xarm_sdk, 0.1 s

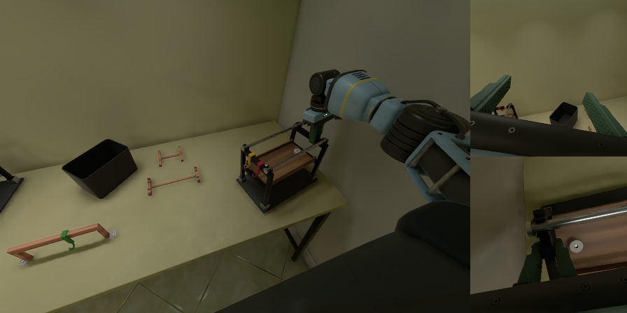R 578 -504 194, -15 -5 -99, -23 97 -2, 20. L 404 403 616, 99 -12 -7, -13 -92 -36, 110. Base. Head -20 44. Camera 156 -26 639, 68 -25 -69, -34 -94 0
right.set_servo_cartesian([577.5, -503.7, 193.9, -179.1, -9.3, -166.9])
right.set_gripper_position(155)
left.set_servo_cartesian([404.2, 403.3, 616.1, -100.4, -68.2, -87.2])
left.set_gripper_position(850)
base.move(0.0, 0.0, 0.0)
head.move(-20.0, 44.1)

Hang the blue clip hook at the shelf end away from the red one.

right.set_servo_cartesian([577.9, -502.7, 175.9, -179.0, -9.4, -166.8])
right.set_gripper_position(0)
left.set_servo_cartesian([406.2, 401.7, 616.3, -100.5, -68.2, -87.1])
base.move(0.0, 0.2, 0.0)
